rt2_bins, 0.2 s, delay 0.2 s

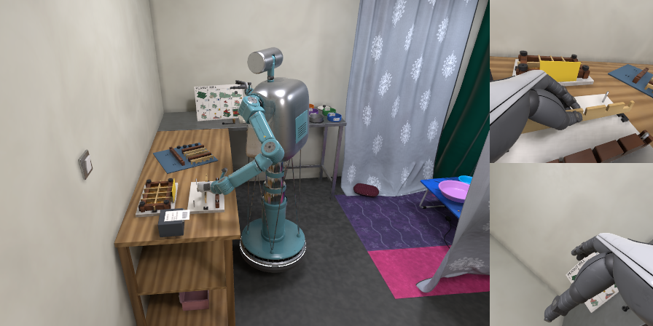R 499 -326 402, 97 23 7, 22 -97 11, 96, tips 15 -12 123, 21 106 124, 4 106 125. L 175 490 76, 45 -65 -61, -82 -57 0, 1, tips 15 -39 124, 20 -55 125, 3 -54 126. Base. Camera -785 1673 1020, 46 -76 -47, -86 -51 -1

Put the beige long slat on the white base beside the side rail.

0 128 128 128 128 128 128 0 128 128 128 128 128 128 128 128 128 128 128 128 128 128 128 255 129 128 128 128 128 128 128 129 127 128 128 128
